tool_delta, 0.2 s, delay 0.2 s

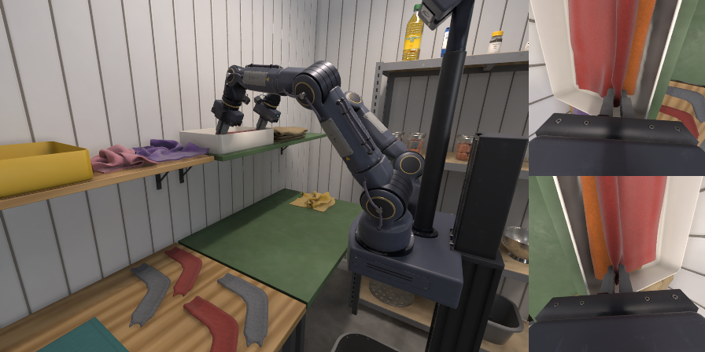R -24 107 1139, -37 89 26, -73 -46 51, 7. L -165 109 939, -37 89 26, 73 45 -51, 10. Base. Camera 585, 0 27 96, 100 -1 0

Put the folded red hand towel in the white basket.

R500501499500501500519 L500499497500500501511 B500500500
